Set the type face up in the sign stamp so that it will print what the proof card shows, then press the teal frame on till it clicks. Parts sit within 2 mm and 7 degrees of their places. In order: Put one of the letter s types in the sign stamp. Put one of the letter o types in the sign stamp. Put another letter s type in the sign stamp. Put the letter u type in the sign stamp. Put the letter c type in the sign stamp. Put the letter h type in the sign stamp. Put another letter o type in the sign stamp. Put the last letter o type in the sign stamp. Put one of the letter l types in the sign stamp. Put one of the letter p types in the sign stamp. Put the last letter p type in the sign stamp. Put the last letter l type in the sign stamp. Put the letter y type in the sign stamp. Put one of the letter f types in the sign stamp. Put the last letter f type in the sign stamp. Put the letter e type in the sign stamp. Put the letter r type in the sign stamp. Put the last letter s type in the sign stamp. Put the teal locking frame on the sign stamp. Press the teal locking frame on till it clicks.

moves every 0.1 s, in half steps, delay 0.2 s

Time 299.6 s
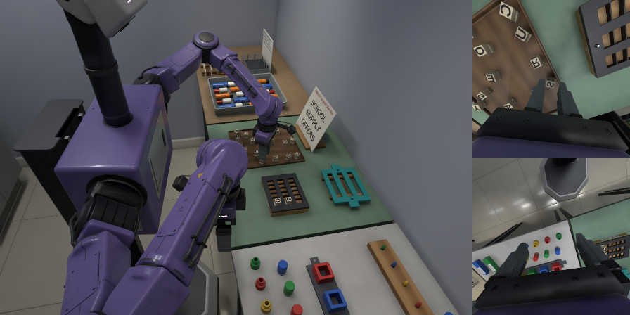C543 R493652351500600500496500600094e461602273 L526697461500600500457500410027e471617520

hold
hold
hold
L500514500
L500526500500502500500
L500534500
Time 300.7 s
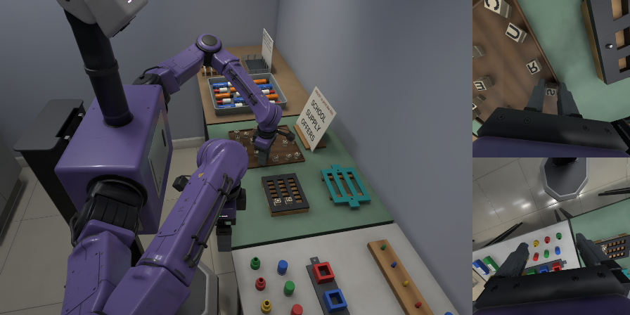C543 R493652351500600500496500600094e461602273 L526704461500600500456500410027e472619519

hold
L500496500
L500472500500500500494
L502444499500498500500
L506428491502486499500e493476500
L511428477500472500500
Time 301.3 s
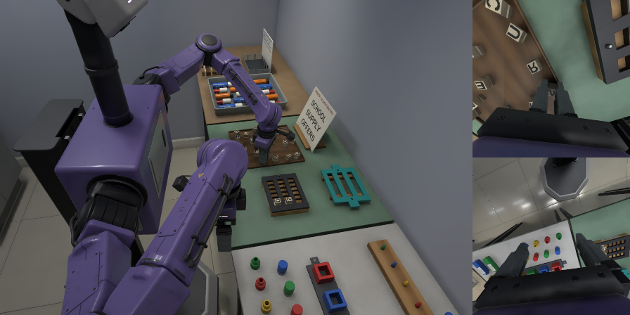C543 R493652351500600500496500600094e461602273 L526702461500600500456500410017e472619519

L522442455500446500500
L534458437500420500500
L543476418500398500500
L550488408500384500500e575458415
L553496401500376500500e573462406
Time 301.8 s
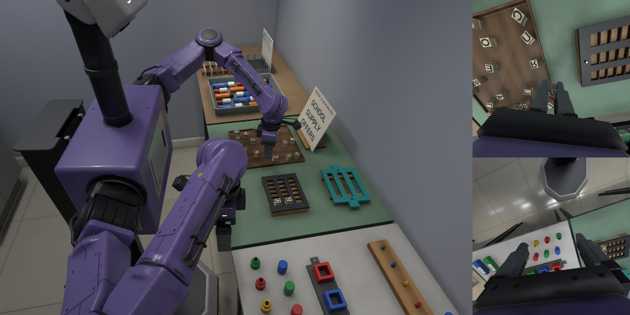C543 R493652351500600500496500600094e461602273 L530691455500600500484500401017e475613516

L554498400500372500500e570466399
L553500399499370498500e562468394
L554500400499370498500
L553500399499370498500
L554500400499372498500
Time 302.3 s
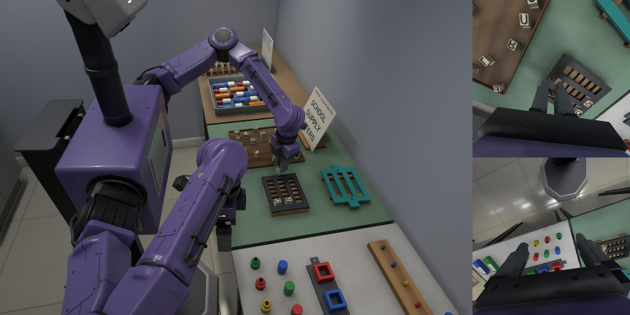C543 R493652351500600500496500600094e461602273 L540690436499600501562501422017e489605498

L551498403499376498500e535486384
L547498410499386498500
L537498427499406498500
L528500446500430500500
L517508468500458500500
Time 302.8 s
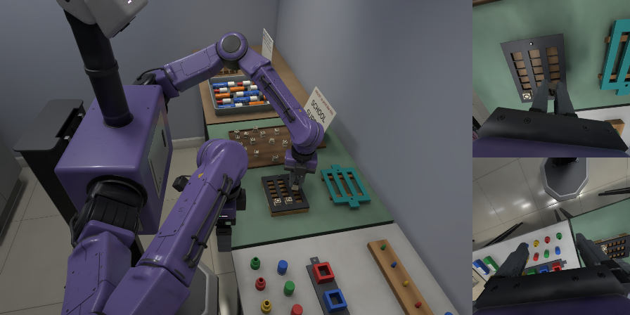C543 R493652350500600500496500600094e461602273 L550690418500600500600500492017e497601475

L508514484
L502518496
L502514499
L500510500
L500506500
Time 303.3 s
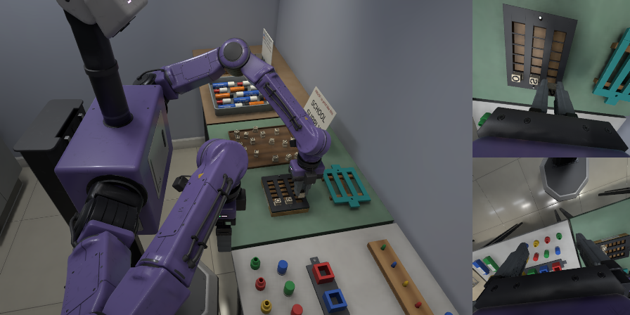C543 R493652351500600500496500600094e461602273 L552692412500600500599500517017e499602466

hold
hold
hold
L498510501
L498520501
L498528501
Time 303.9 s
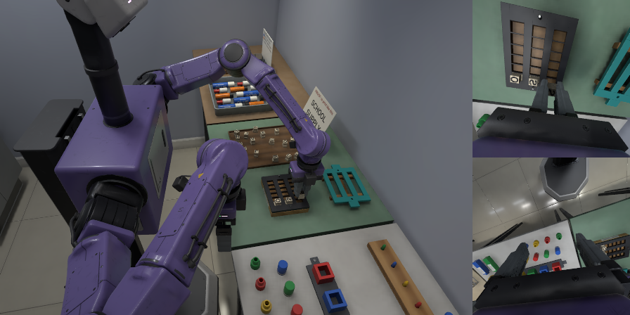C543 R493652351500600500496500600094e461602273 L553693412500600500599500516017e499602466

L500528500
L500524500
L500522500
L501516502
L503512500
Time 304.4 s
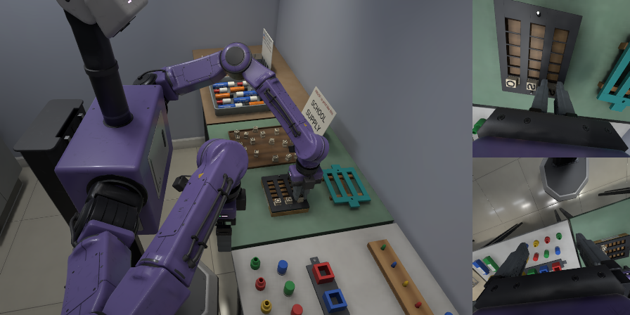C543 R493652351500600500496500600094e461602273 L552698412500600500599500516017e500604465

L503508500
hold
hold
hold
L501502502500498500510
hold
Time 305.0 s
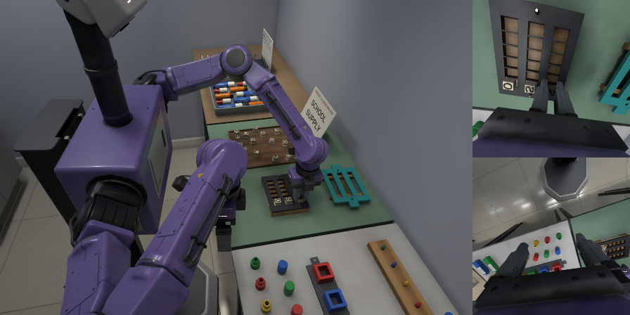C543 R493652351500600500496500600094e461602273 L553700412500600500599500516017e500605465

hold
hold
L500496500
L500480500
L500466503e494486512
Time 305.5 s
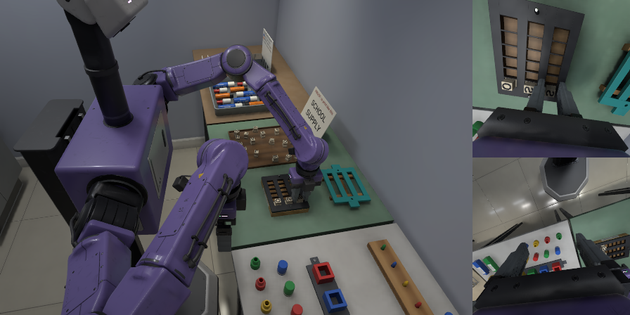C543 R493652351500600500496500600094e461602273 L553700413500600500599500517027e500606465

L499464516500496500500
L497474537500490500500
L495484572500482500500
L495492607500472500500
L491496636500464500500e467474592
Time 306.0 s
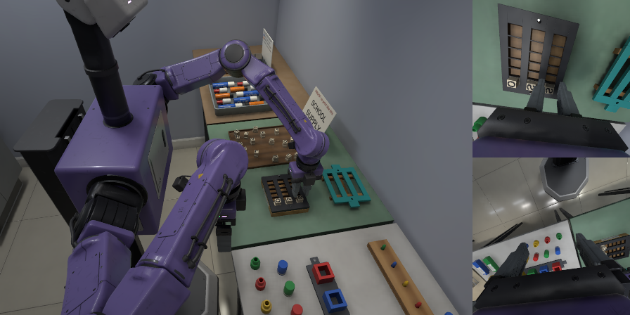C543 R493652350500600500496500600094e461602273 L553695415500600500598500520027e499603467

L490498655500458500500e461478601
L488500663500456500500
L488500666500456500500
L489500660501458502500
L489500647501462502500e452496578
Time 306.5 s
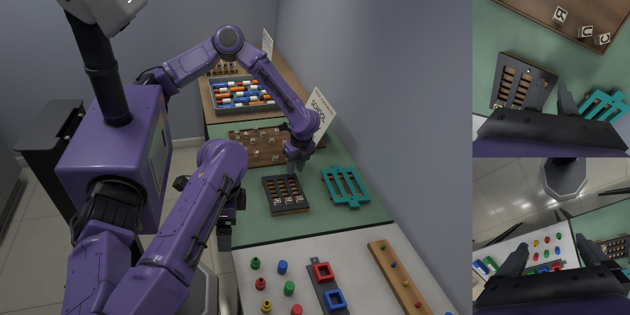C543 R493652351500600500496500600094e461602273 L551694445500600500589500546027e491597487

L491502619501468502500
L493506591500476500500
L495516555
L498524528
L500524510
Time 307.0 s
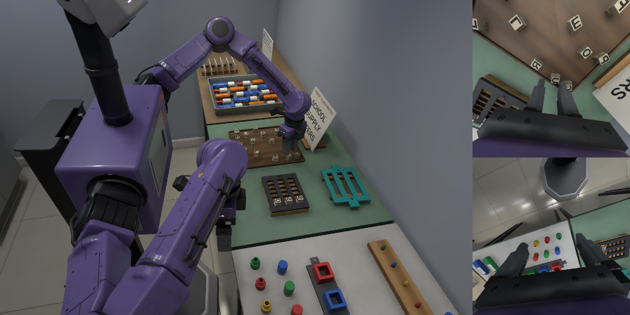C543 R493652351500600500496500600094e461602273 L549695467500600500578500562027e485597498

L501520502
L500512500
hold
hold
hold
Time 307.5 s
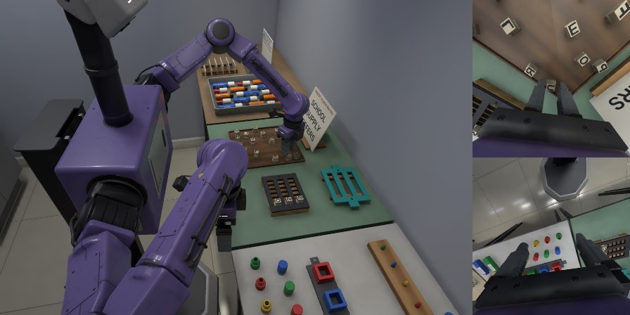C543 R493652351500600500496500600094e461602273 L549698469500600500577500564027e485599499

L500514500500498500500
L500528500500496500500
L498534501
L501532502
hold
L500510500
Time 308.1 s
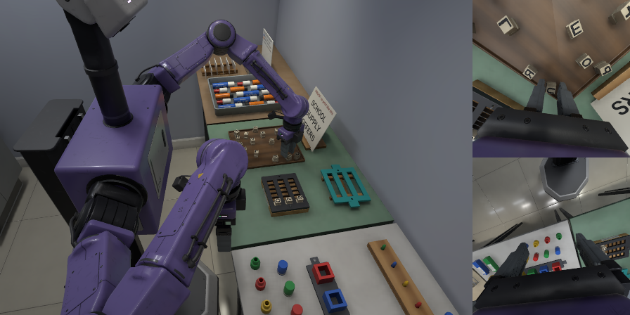C543 R493652351500600500496500600094e461602273 L549702469500600500576500565027e486600499

hold
hold
hold
L500500500500500500486
hold
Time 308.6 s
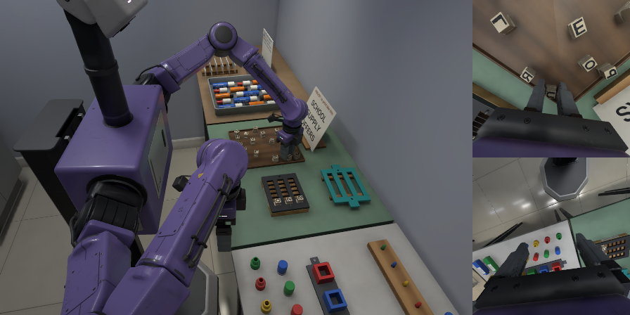C543 R493652351500600500496500600094e461602273 L549704469500600500576500565027e487601498

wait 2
L500496500500500500494
L500472500
L500444497e481478508
L498426484500504500500
L493426466501510502500
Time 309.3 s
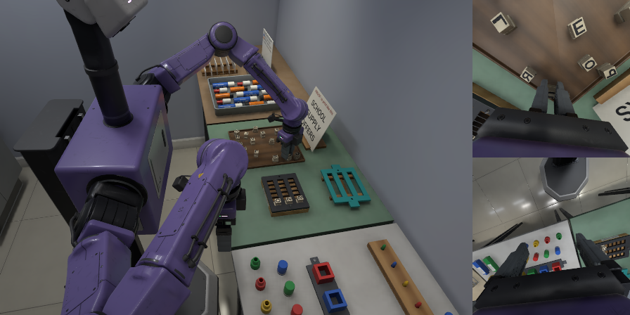C543 R493652351500600500496500600094e461602273 L549704469500600500576500565017e486601498

L489442432501520502500
L487460402501530502500
L483478372500538500500e525484448
L481488356500542500500e532492438
L477496347500544500500e536498430
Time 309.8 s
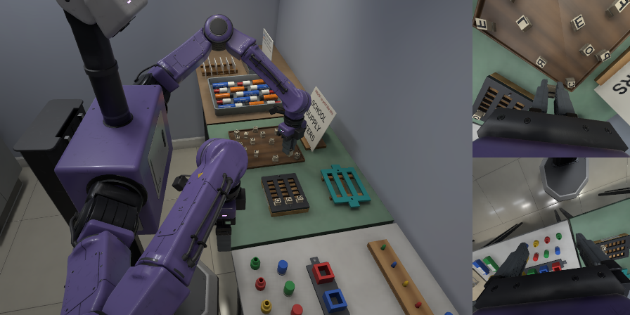C543 R493652351500600500496500600094e461602273 L548691459500600500582500557017e485594494

L478498344498546501500
L477500350498544501500
L479500360497540500500
L483500387499532498500
L487502416499524498500
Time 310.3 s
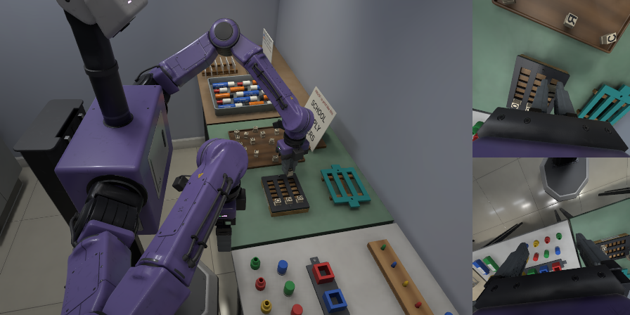C543 R493652351500600500496500600094e461602273 L544690433499600501594500533017e491594482

L493508449
L497516475498508501500e511516487
L499516491e509514499
L499514498e507512503
L500510500
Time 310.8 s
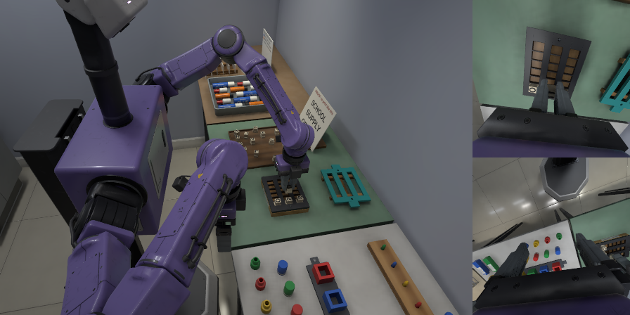C543 R493652350500600500496500600094e461602273 L542691417500600500598500518017e495595472

hold
hold
L500502500
hold
hold
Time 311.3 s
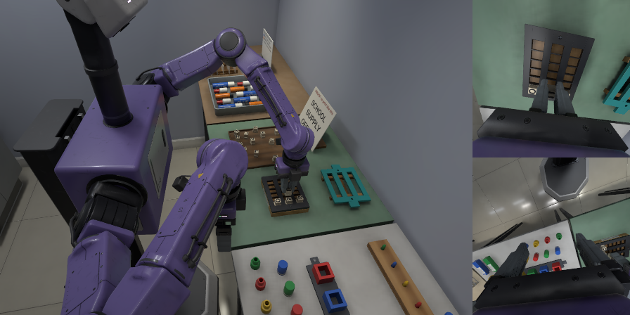C543 R493652351500600500496500600094e461602273 L542693416500600500599500517017e496597473

hold
L500510503
L500520503
L500526503
L498526501
L500524500
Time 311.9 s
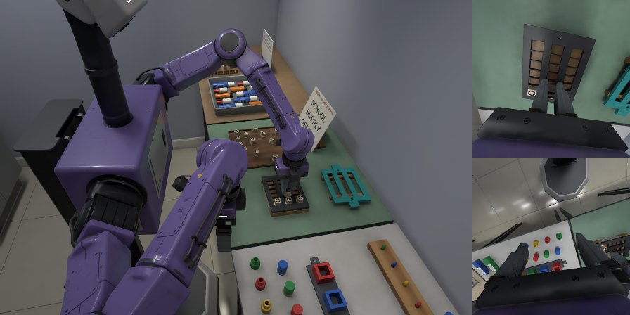C543 R493652351500600500496500600094e461602273 L542695417499600500599501517017e496598472

L500520500
L503516500
L503514500
hold
hold
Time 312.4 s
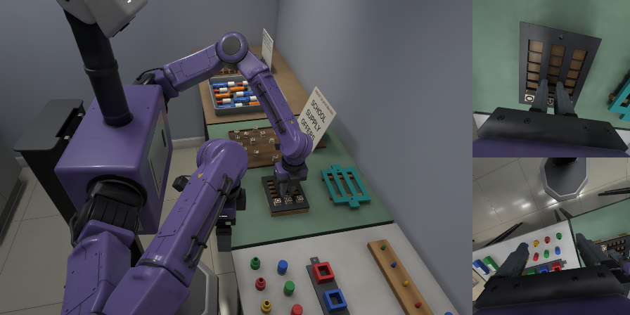C543 R493652351500600500496500600094e461602273 L542699417500600500599500517017e497599472

L501502502
hold
hold
L501500502502500499510
hold
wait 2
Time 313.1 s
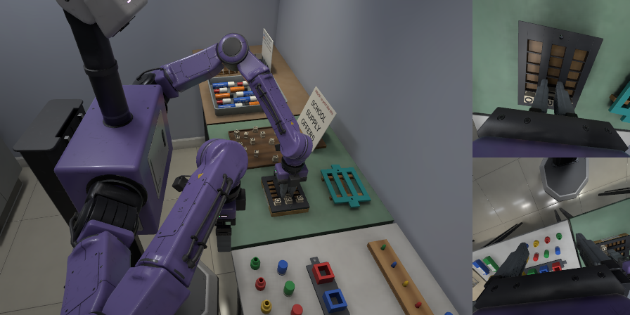C543 R493652351500600500496500600094e461602273 L542700417500600500599500517017e497600471

hold
hold
L500492500
L499474498
L502466506500496500500
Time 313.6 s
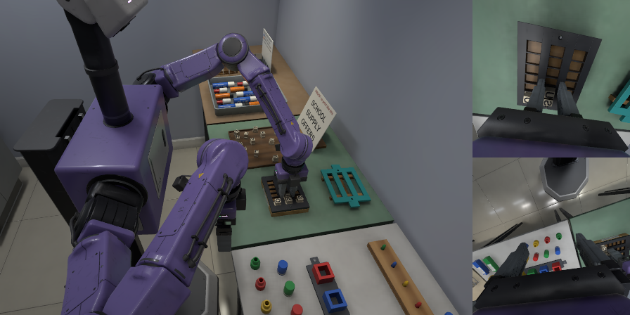C543 R493652351500600500496500600094e461602273 L542700417500600501599500517027e497600471

L506468523500490500500
L515478553500480500500e487490536
L525488587498468501500e484496553
L535494618498456501500e480498566
L542498639500446500500e477500571
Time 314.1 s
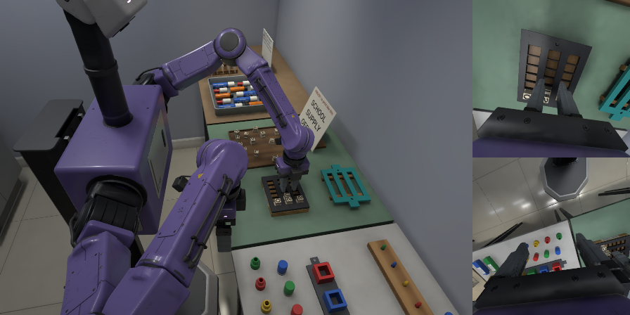C543 R493652350500600500496500600094e461602273 L544695421500600501597500523027e496597473

L544500652500440500500
L546500658500438500500
L545498657500438500500
L542500649500442500500
L538500630502450499500e485514540
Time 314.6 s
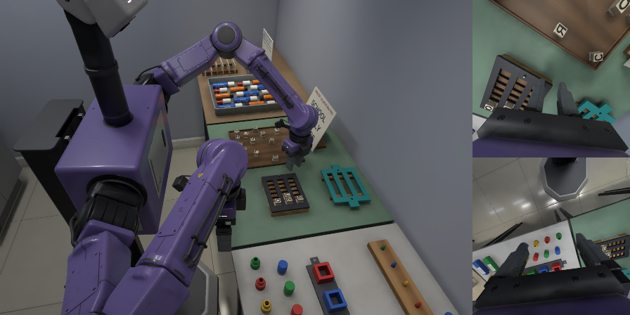C543 R493652351500600500496500600094e461602273 L552694448500600500583501556027e491597486

L530504601502460499500
L519510568502474499500
L509520537
L504524517
L502524506
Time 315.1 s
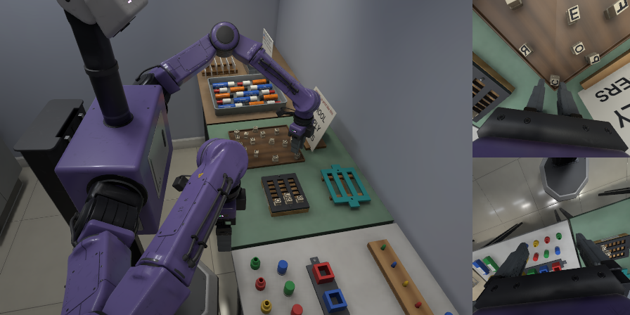C543 R493652351500600500496500600094e461602273 L558695469500600500563500577027e489600494

L501518502
hold
hold
hold
hold
